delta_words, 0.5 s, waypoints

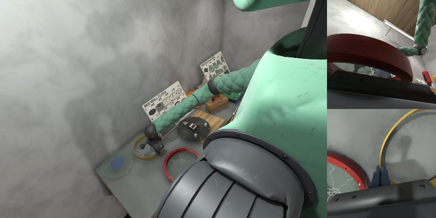R -177 849 643, 0 100 0, -73 0 68, 2. L 42 847 511, -25 -88 41, 85 0 53, 0. Base. Camera 888, -10 60 79, 99 16 0

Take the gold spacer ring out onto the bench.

R down 16 tipaway 0 close 2 L right 1 B500500501
